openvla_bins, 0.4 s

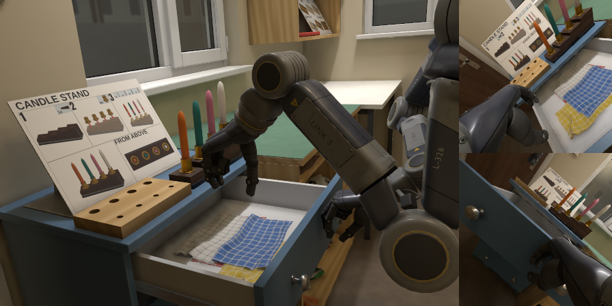R 251 188 880, -25 89 39, -90 -36 23, 13, tips 15 32 125, 23 61 126, 6 60 125, -10 41 66, -22 40 59. L 7 58 704, 5 95 31, 79 15 -59, 60, tips 15 -9 125, 23 -84 126, 6 -84 125, -10 -40 66, -21 -39 60. Base. Camera 1121, -8 -95 -29

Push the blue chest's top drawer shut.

118 127 133 130 128 132 37 128 128 128 128 128 128 128 129 128 128 128 128 128 128 128 128 128 128 128 128 128 158 128 128 128 128 128 128 128 128 128 128 128 128 128 128 128 128 128 128
